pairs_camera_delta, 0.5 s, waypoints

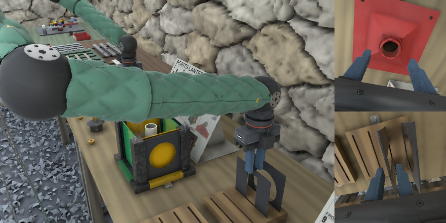R 232 146 844, 3 90 43, 90 -21 38, 22. L -170 -113 1511, 4 90 44, 89 -23 39, 68. Camera 660, -4 -90 -43

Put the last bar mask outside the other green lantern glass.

R: position x=+0 y=+0 z=+1 rotation rx=+0.2 ry=-0.3 rz=-0.2 grip=-17 | L: position x=+0 y=+0 z=+0
